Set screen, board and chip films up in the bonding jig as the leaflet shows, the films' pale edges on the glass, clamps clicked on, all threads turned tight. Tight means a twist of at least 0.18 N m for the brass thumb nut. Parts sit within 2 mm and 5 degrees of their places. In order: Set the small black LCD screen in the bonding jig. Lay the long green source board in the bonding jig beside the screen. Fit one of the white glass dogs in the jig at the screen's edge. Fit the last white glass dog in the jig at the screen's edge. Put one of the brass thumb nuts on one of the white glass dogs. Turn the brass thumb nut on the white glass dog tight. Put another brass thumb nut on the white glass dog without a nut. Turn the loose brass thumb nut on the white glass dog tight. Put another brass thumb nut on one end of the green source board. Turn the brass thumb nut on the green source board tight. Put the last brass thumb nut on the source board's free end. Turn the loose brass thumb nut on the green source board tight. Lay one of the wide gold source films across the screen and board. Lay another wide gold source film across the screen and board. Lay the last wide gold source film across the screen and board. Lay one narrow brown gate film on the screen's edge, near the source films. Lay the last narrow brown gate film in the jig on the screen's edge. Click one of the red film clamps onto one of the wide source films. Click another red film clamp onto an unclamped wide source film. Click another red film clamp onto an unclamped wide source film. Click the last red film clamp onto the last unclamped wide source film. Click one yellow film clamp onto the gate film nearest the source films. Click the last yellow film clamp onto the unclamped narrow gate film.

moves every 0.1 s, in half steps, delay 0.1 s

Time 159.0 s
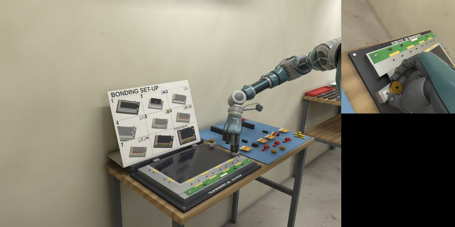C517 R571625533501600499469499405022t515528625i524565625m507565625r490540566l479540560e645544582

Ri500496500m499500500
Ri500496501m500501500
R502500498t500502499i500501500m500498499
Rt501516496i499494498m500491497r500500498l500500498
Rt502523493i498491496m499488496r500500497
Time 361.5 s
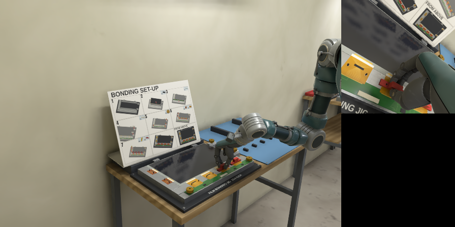C517 R552627498498600502437497578006t515536624i524557625m507558625r490543556l478542551e640603515

Rt501512496i498494498m499495498
R502498498t500499500i500499500m500499500
Ri500501500m500501500
Rt500499500i500501500m500502500
Rt500499499i500502499m500502499
Rt500498500i500503500m500502500
Rt500493500i500508500m500506500r500498504l501498502
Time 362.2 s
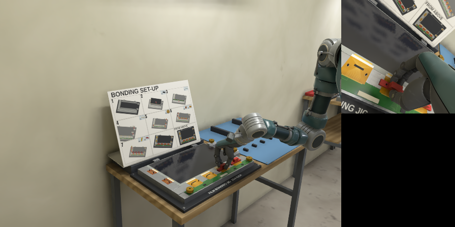C517 R552627498498600502437497578011t515534624i524559625m507561625r490543556l478542551e640602515

Rl500499503
Ri500504500m499504500r500498507l501498505
Rl500499504
Rr500500504
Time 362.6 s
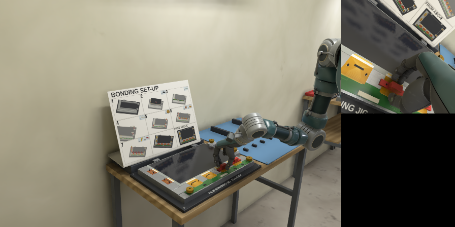C517 R552627498498600502437497578024t515527624i524567625m507566625r490541560l478540555e640602515

Rr500500502l500500502
Rt500500501r500500502
Rr500500502l500500502
hold
Rl501500501
R502498498t500499500i500501500m500501500
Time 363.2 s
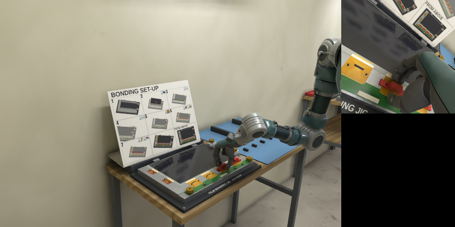C517 R552627498498600502437497578025t515527625i524567625m506567625r490541566l478540559e640602515

R506478502
R512456507
R536452528
R561464552e549492551
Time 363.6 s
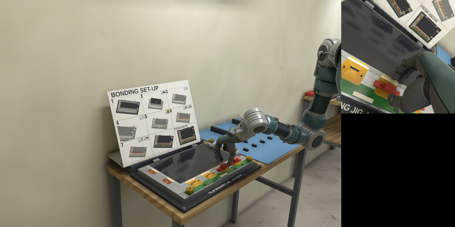C517 R554622499498600502437497578027t515526625i524567626m506568625r490541566l479540559e640602515

R582480569e576484565
R587492575e594476566
R587498575500500498500e602466564
R585500575e606454562
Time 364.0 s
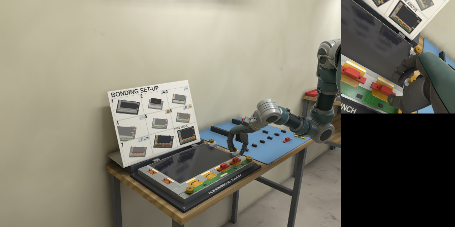C517 R570618514498600502437497578027t515526625i524568626m506568625r490541566l479540559e654599527

R579500581e606442562
R572500588500502500500e604432558
R568500590e601422552
R570500590
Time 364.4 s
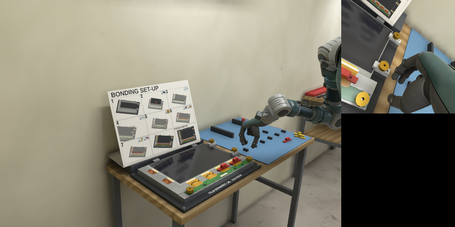C517 R586618531498600501438498578027t515526625i524568626m506568625r490541566l479540559e677588539

R573500586
R577500581
R585500573500502498500e602418470
R592500564e602438426
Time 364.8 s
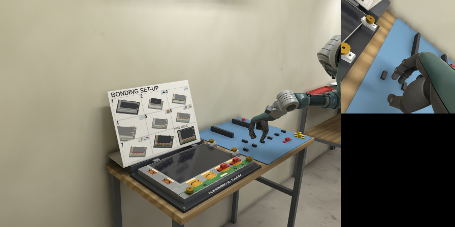C517 R602618549499600501438499578027t515526625i524568626m506568625r490541566l479540559e698569545

R600500556e596448396
R603500550e581452387
R600502554e557472380
R594502562e531492390
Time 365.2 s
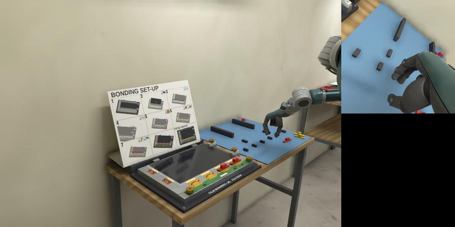C517 R623618561499600500438499579027t515526625i524568626m506568625r490541566l479540559e717557526

R589502571500502498500e517500419
R585502573e507500449
R581504573e504500472
R578506567e501500486
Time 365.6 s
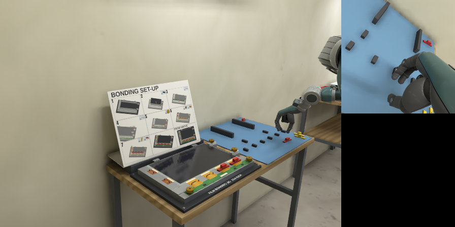C517 R642618576500600500439500579027t515526625i524568626m506568625r490541566l479540559e722555508

R559516550e500502498
R536526530e494512498
R515522513e492516498
R502510502
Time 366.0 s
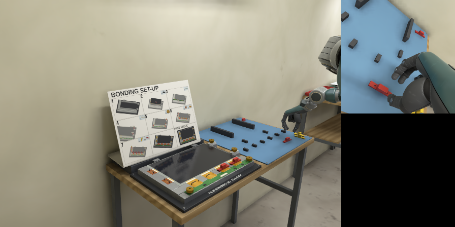C517 R654622586500600500439500579027t515526625i524568626m506568625r490541566l479540559e722556506

hold
hold
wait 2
R496500498
R494500496
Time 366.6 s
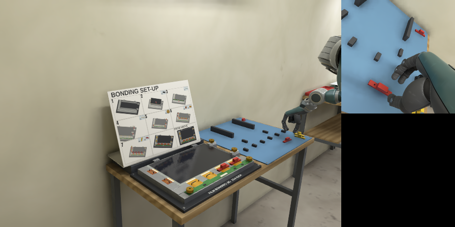C517 R654623586500600500439500579027t515526625i524568626m506568625r490541566l479540559e721557506

hold
hold
hold
R494514496
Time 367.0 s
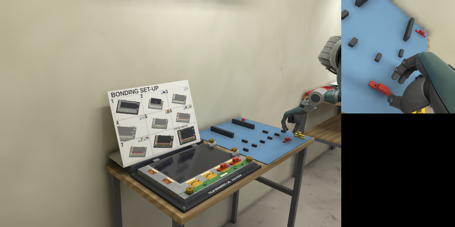C517 R653623586500600500439500579027t515526625i524568626m506568625r490541566l479540559e721558506

R488530495498502500500
R486542495
R490544497
R494536496500500498500
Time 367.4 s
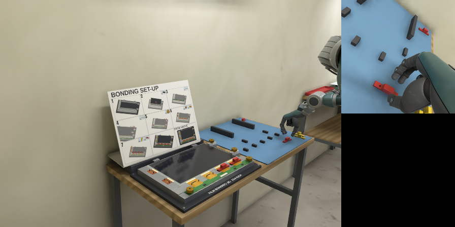C517 R651628585500600499440501580027t515526625i524568626m506568625r490541566l479540559e719561506

R498526498
R498512498
R498504498
hold
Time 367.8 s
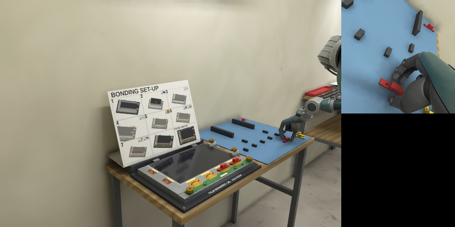C517 R651634585500600499440501580027t515526625i524568626m506568625r490541566l479540559e717565506

hold
Rt500507500i500494500m500495500
hold
Rt500506500i499494500m500495500
Rt500506500i499494500m500495500
